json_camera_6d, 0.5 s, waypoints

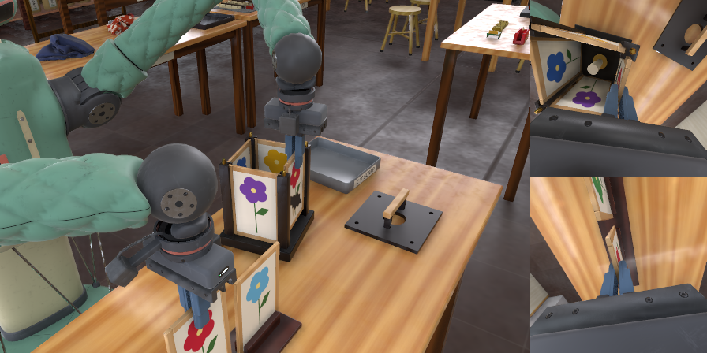R -91 186 622, 3 86 52, -82 -28 50, 5. L 60 -32 935, 2 85 52, 92 19 -34, 5. Camera 657, -2 -85 -52
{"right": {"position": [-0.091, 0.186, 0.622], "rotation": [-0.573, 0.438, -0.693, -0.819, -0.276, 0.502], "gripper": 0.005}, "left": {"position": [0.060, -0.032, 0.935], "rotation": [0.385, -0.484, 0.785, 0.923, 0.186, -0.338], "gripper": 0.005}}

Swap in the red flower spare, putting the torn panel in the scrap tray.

{"right": {"position": [-0.095, 0.018, 0.521], "rotation": [-0.573, 0.436, -0.693, -0.819, -0.276, 0.504], "gripper": 0.000}, "left": {"position": [0.056, -0.186, 0.843], "rotation": [0.385, -0.485, 0.785, 0.923, 0.185, -0.339], "gripper": 0.000}}
